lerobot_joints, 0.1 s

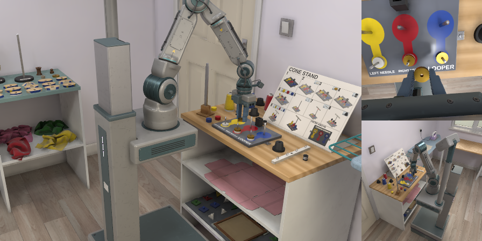R joints -12 23 -39 131 26 34 -47, 401 -137 859, 0 0 -100, -1 -100 0, 29. Torso joints 466. Base. Camera -706 -1329 1524, 50 77 -39, 84 -54 1
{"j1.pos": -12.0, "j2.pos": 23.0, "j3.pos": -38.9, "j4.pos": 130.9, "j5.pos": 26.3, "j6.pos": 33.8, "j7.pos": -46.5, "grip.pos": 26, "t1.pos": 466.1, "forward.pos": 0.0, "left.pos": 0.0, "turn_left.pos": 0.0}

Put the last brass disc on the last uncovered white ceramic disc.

{"j1.pos": -23.2, "j2.pos": 21.4, "j3.pos": -40.9, "j4.pos": 132.9, "j5.pos": 26.4, "j6.pos": 33.5, "j7.pos": -37.9, "grip.pos": 0, "t1.pos": 466.7, "forward.pos": 0.0, "left.pos": 0.0, "turn_left.pos": 0.0}
